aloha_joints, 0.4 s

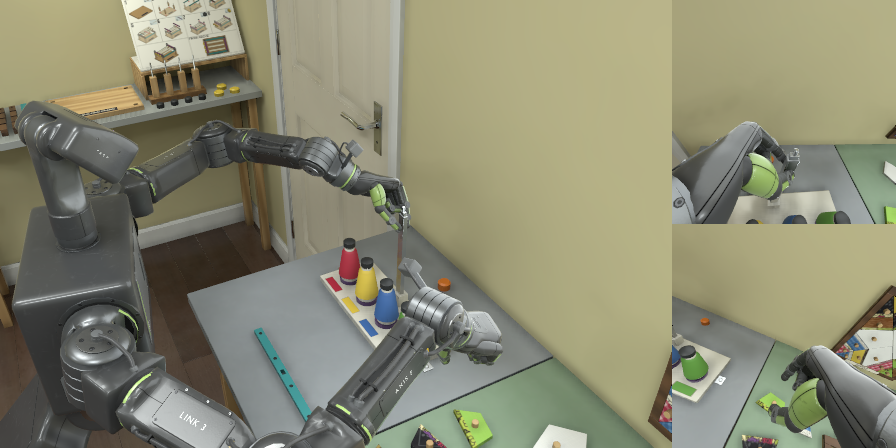R joints 83 52 -68 86 82 -65 31, 594 -236 194, -4 31 -95, 99 13 1, 23, tips 15 20 124, 15 73 125, 7 43 74, -10 40 66, -22 39 59. L joints 90 43 -81 98 58 -57 100, 620 103 234, 24 -62 -75, -93 -38 1, 0, tips 14 -36 123, 16 -55 125, 7 -45 63, -10 -43 56, -22 -41 51. Torso joints 361. Base. Camera 196 -945 978, 22 81 -55, 96 -28 -3
[1.579, 0.746, -1.409, 1.704, 1.013, -0.996, 1.738, 0.00, 0.014, -0.036, 0.123, 0.016, -0.055, 0.125, 0.007, -0.045, 0.063, -0.010, -0.043, 0.056, -0.022, -0.041, 0.051, 1.442, 0.912, -1.189, 1.509, 1.434, -1.130, 0.541, 0.24, 0.015, 0.020, 0.124, 0.015, 0.073, 0.125, 0.007, 0.043, 0.074, -0.010, 0.040, 0.066, -0.022, 0.039, 0.059, 0.361, 0.000, 0.000, 0.000]

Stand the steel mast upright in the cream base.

[1.549, 0.788, -1.384, 1.683, 1.064, -0.933, 1.701, 0.00, 0.017, -0.049, 0.119, 0.018, -0.043, 0.121, 0.007, -0.044, 0.063, -0.011, -0.043, 0.056, -0.021, -0.041, 0.051, 1.442, 0.912, -1.189, 1.509, 1.434, -1.130, 0.542, 0.25, 0.016, 0.020, 0.124, 0.015, 0.073, 0.125, 0.007, 0.043, 0.074, -0.010, 0.040, 0.066, -0.021, 0.039, 0.060, 0.361, 0.000, 0.000, 0.000]
